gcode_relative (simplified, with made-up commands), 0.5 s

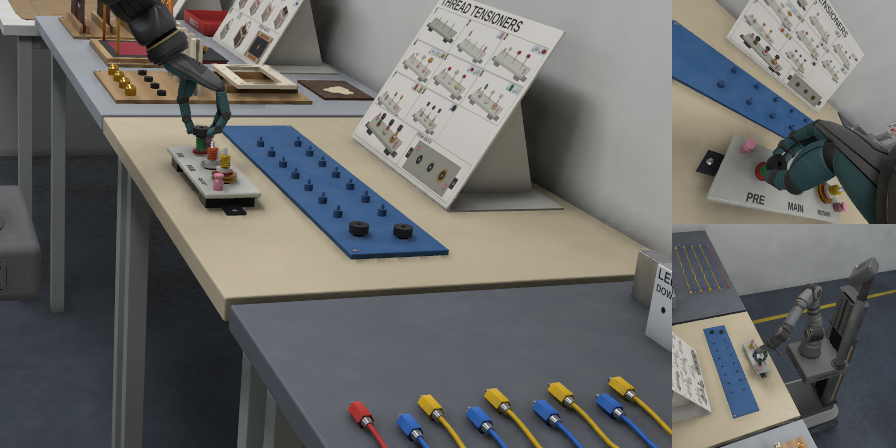R 425 72 69, -1 1 -100, 92 -38 -1, 17, tips 14 25 105, 21 54 106, 6 55 105. Base. Camera 35 -1536 470, 34 89 -31, 94 -33 8

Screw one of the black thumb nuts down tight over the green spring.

G91 G1 X0.2 Y-0.2 Z0.6 A0.1 B0.0 C-56.1 S2.6
M100 (thumb) -1.4 0.2 -0.5
